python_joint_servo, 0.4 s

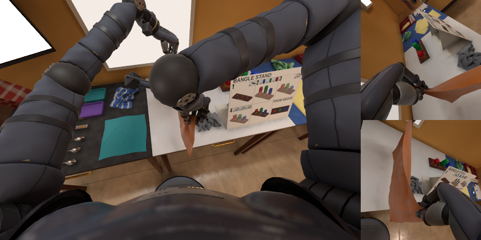R joints 110 15 -88 131 95 -107 137, 322 -40 1100, -19 -3 -98, 89 -43 -16, 0, tips 13 45 124, 22 50 125, 4 51 127, -13 47 121, -27 49 109. L joints 84 13 -63 55 91 -77 -39, 660 12 1100, 5 1 -100, -23 97 0, 0, tips 15 -52 121, 23 -55 127, 5 -39 121, -12 -47 122, -28 -49 109. Torso joints 731. Base. Head -3 58. Camera 119 -3 1428, 53 -3 -85, -5 -100 0
right.servo_j([1.921, 0.257, -1.542, 2.287, 1.664, -1.875, 2.398])
right.gripper.move(0.000)
right.move_thumb(0.013, 0.045, 0.124)
right.move_index(0.022, 0.050, 0.125)
right.move_middle(0.004, 0.051, 0.127)
right.move_ring(-0.013, 0.047, 0.121)
right.move_little(-0.027, 0.049, 0.109)
left.servo_j([1.470, 0.230, -1.095, 0.968, 1.586, -1.340, -0.677])
left.gripper.move(0.000)
left.move_thumb(0.015, -0.052, 0.121)
left.move_index(0.023, -0.055, 0.127)
left.move_middle(0.005, -0.039, 0.121)
left.move_ring(-0.012, -0.047, 0.122)
left.move_little(-0.028, -0.049, 0.109)
torso.move(0.731)
base.move(0.000, 0.000, 0.000)
head.move(-0.054, 1.012)

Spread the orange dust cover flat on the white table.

right.servo_j([1.982, 0.261, -1.597, 2.291, 1.659, -1.809, 2.375])
right.move_thumb(0.021, 0.084, 0.098)
right.move_index(0.018, 0.024, 0.112)
right.move_middle(0.005, 0.035, 0.118)
left.servo_j([1.472, 0.226, -1.098, 0.947, 1.566, -1.309, -0.715])
left.move_thumb(0.021, -0.082, 0.101)
left.move_index(0.018, -0.025, 0.113)
left.move_middle(0.006, -0.035, 0.118)
left.move_little(-0.027, -0.050, 0.109)
torso.move(0.730)
